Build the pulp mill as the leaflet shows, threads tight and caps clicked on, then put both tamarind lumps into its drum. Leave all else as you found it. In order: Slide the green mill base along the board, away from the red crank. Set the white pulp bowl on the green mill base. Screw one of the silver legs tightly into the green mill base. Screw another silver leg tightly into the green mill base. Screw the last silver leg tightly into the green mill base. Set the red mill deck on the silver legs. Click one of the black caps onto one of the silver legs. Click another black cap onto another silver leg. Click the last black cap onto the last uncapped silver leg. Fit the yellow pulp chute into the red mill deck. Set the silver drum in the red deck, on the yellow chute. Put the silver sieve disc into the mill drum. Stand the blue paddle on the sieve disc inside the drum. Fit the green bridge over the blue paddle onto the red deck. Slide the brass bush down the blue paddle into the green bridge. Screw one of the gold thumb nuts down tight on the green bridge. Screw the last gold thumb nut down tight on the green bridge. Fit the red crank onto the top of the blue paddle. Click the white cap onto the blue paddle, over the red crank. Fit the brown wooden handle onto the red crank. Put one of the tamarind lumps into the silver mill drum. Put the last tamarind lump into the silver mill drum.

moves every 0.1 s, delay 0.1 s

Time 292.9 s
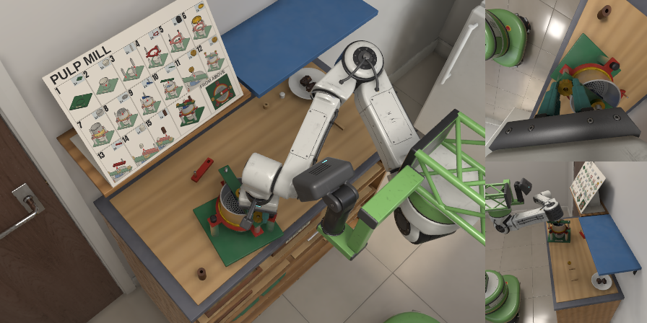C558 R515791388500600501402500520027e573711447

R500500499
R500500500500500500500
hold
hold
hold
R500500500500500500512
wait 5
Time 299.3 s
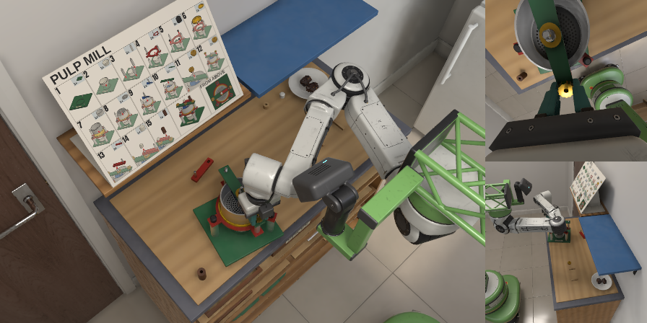C558 R515791387500600500594500535027e571735453

R500499499500553500500
R500499499500553500500e501488499
R500499499500553500500
R500499499499554500500e501489498
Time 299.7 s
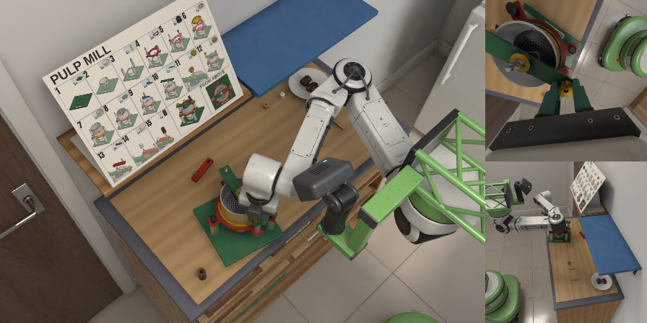C558 R515791388500600500592500460027e571731453

R500499499499554500500
R500499499500553500500
R500499499500553500500e501488498
R500499499499553500500
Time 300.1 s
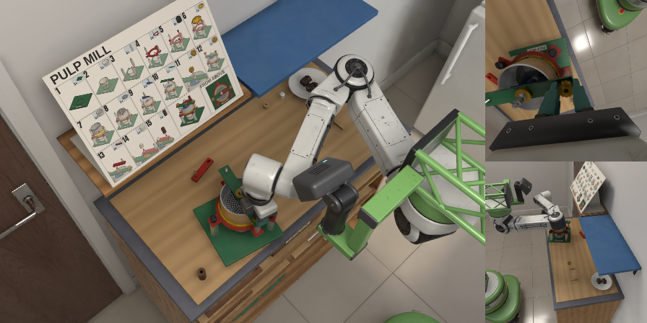C558 R515791387500600500538500408027e572727452

R500499499499553500500
R500499499500553500500e501488498
R500499499500553500500
R500499499499553500500e501486496
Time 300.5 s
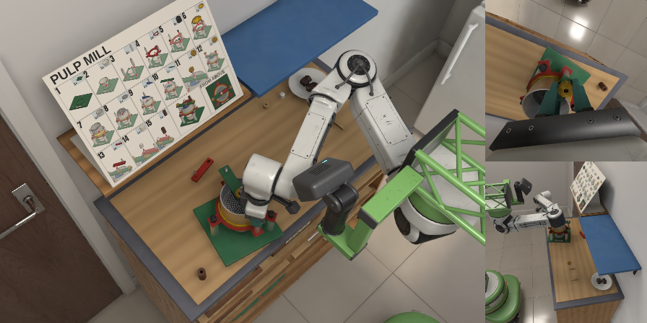C558 R515791387500600501463500407027e572722451

R500499499499554500500
R500499499500554500500
R500499499500553500500
R500499499500551500500e502487497
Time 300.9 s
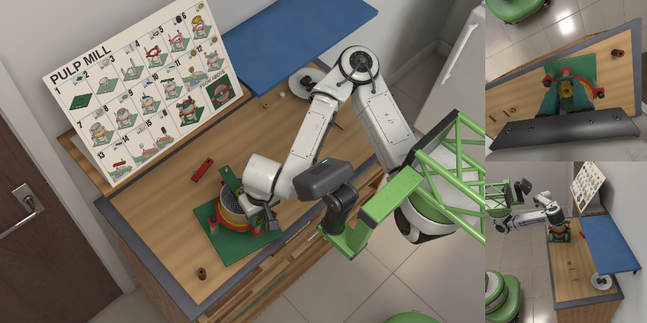C558 R515791387500600501409500459027e572717450

R500499500500545500500
R500499500500535500500
R500499499500520500500
hold
